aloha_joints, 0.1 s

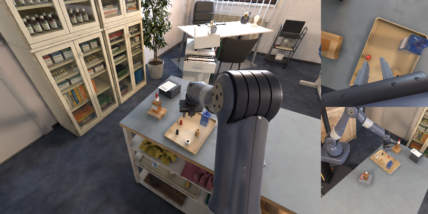R joints -5 38 79 0 44 1, 616 51 97, 32 3 -95, 8 -100 0, 30. Torso joints 493. Base. Camera 25 159 666, 75 5 -66, 7 -100 0
[-0.092, 0.669, 1.385, -0.004, 0.760, 0.012, 0.27, 0.493, 0.000, 0.000, 0.000]

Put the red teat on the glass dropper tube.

[-0.129, 0.729, 1.335, 0.003, 0.751, -0.008, 0.27, 0.493, 0.000, 0.000, 0.000]
